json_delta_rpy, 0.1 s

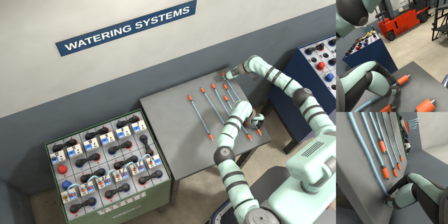R 689 -309 863, 44 -8 -89, 27 96 4, 4, tips 13 28 105, 13 52 105, 5 36 62. L 371 -215 863, -31 12 -94, 28 96 3, 4, tips 13 -27 105, 13 -51 105, 6 -36 62. Base. Camera 190 594 2394, 32 -30 -90, -66 -75 2

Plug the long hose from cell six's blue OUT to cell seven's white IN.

{"right": {"position": {"x": -0.2, "y": -0.2, "z": -0.4}, "grip": 0.06}}
